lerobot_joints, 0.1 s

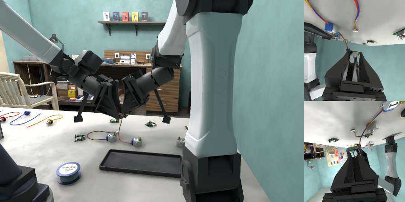R joints 22 10 115 26 37 -53, 367 -49 882, -3 85 -52, -100 -2 3, 18. L joints 32 15 119 -1 43 -35, 368 -22 865, 2 -89 -46, 100 2 1, 34. Camera -183 -252 1092, 94 19 -29, 21 -98 2
{"right_j1.pos": 22.3, "right_j2.pos": 10.4, "right_j3.pos": 114.6, "right_j4.pos": 25.6, "right_j5.pos": 36.8, "right_j6.pos": -53.1, "right_grip.pos": 23, "left_j1.pos": 32.2, "left_j2.pos": 14.8, "left_j3.pos": 119.2, "left_j4.pos": -0.8, "left_j5.pos": 42.6, "left_j6.pos": -35.0, "left_grip.pos": 45}

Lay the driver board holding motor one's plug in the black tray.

{"right_j1.pos": 18.8, "right_j2.pos": 9.9, "right_j3.pos": 111.5, "right_j4.pos": 33.6, "right_j5.pos": 37.1, "right_j6.pos": -56.6, "right_grip.pos": 23, "left_j1.pos": 32.2, "left_j2.pos": 14.8, "left_j3.pos": 119.2, "left_j4.pos": -0.4, "left_j5.pos": 42.6, "left_j6.pos": -35.3, "left_grip.pos": 32}
